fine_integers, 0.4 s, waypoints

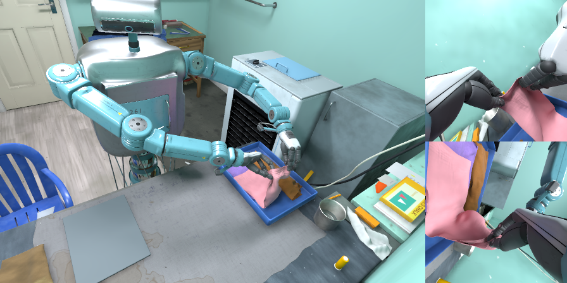R 571 306 162, 82 39 -43, -39 92 9, 0, tips 12 41 124, 23 47 125, 1 51 127. L 588 384 185, 49 -20 -85, -82 22 -52, 0, tips 15 -38 125, 21 -50 125, 4 -48 125. Base. Camera 945 -253 814, -62 46 -64, 53 84 9
57119,30606,16175,-3519,20009,3423,0,1162,4149,12431,2281,4718,12466,111,5101,12744,58846,38351,18471,-16761,22139,-6769,0,1468,-3825,12530,2080,-4993,12548,413,-4826,12530,0,0,0

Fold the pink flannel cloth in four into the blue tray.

56014,30808,15772,-4262,19972,3194,0,1749,6528,11392,1861,3245,11771,477,3874,12071,55313,38593,18372,-16685,21821,-7039,0,1761,-6594,11314,1915,-3150,11666,498,-4008,12106,1,-1,0
